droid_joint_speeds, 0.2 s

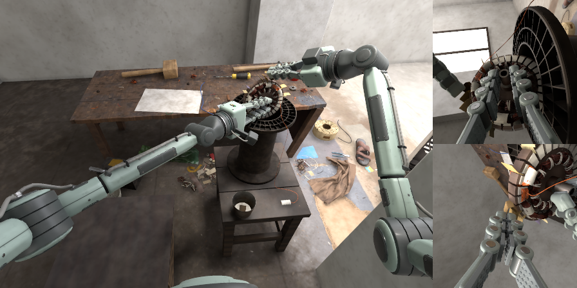R joints 31 19 4 89 54 -70 -65, 740 -228 759, 72 52 -46, -69 58 -43, 0. L joints 46 9 -67 69 66 -4 77, 696 -201 677, 58 -80 -14, -19 3 -98, 15. Torso joints 229. Camera 149 -8 1090, 70 -7 -72, -9 -100 0

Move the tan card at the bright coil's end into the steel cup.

[0.02, 0.00, 0.00, -0.03, 0.01, 0.00, -0.01, 1.00, 0.02, 0.00, -0.04, -0.02, 0.03, 0.03, 0.01, 1.00, 0.000]
